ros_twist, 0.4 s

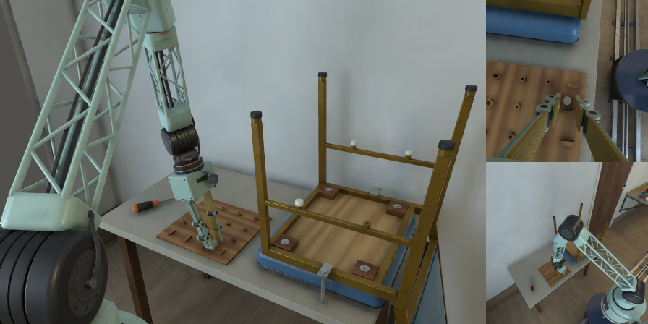R 568 -303 42, -18 -16 -97, -67 74 0, 31. Base. Camera -447 -189 803, 87 -20 -44, -25 -97 -6

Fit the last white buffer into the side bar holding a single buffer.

twist: {linear: {x: 0.000, y: 0.000, z: 0.000}, angular: {x: 0.00, y: 0.00, z: 0.00}}
gripper: {position: 0.000}
cmd_vel: {linear: {x: 0.000, y: 0.000}, angular: {z: 0.000}}
